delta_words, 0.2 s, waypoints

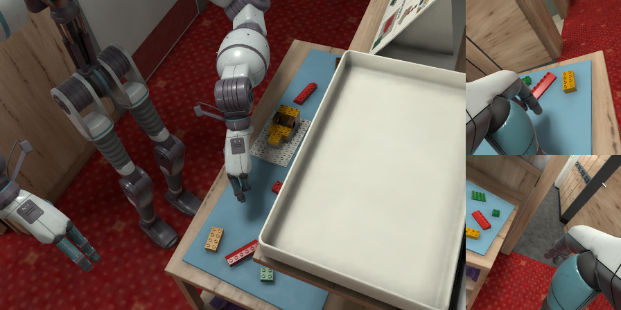R -463 847 413, 1 100 0, 79 -1 -61, 119, tips 21 -14 152, 30 130 154, 6 130 155. L -100 1008 644, 0 100 -1, -9 1 100, 51, tips 21 -9 153, 21 -107 155, 9 -54 93. Base. Camera 1096, -10 80 59, 99 12 0

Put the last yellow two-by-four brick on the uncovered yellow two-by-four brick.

R right 0 cw 1t500500500i500500500 L left 24 down 6 near 46 cw 9 open 1t500500500i501499500m500499500 B500500500
